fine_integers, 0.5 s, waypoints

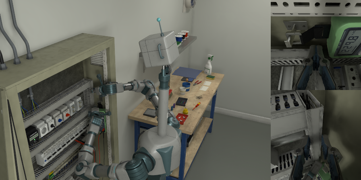R 584 -200 591, 88 -31 -37, -33 -94 1, 24. L 578 -198 464, 59 -81 -5, 0 6 -100, 0. Base. Camera -484 1200 1427, 42 -80 -43, -89 -47 -1
58439,-20006,59086,24155,-4081,16391,2385,57806,-19840,46357,-5903,19086,-17984,0,0,0,0

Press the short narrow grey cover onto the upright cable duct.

58636,-20025,59229,24111,-4113,16421,0,58193,-19896,46305,-5903,19083,-17983,3,9,-8,2
